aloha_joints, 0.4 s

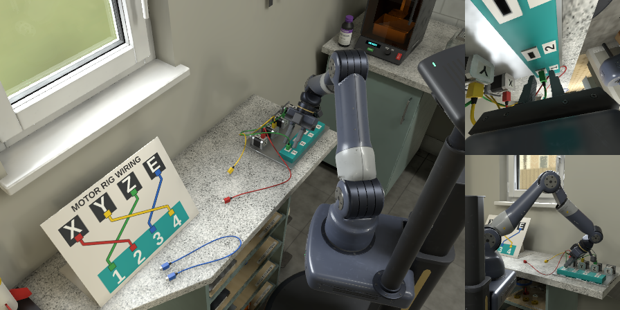R joints 70 51 79 26 81 32, 288 -348 63, 26 57 -78, -91 41 -1, 28. Torso joints 531. Base. Camera 223 851 1180, 16 -69 -71, -97 -23 0
[1.227, 0.898, 1.370, 0.458, 1.413, 0.561, 0.25, 0.531, 0.000, 0.000, 0.000]

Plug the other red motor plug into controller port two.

[1.241, 0.886, 1.330, 0.446, 1.465, 0.574, 0.25, 0.531, 0.000, 0.000, 0.000]
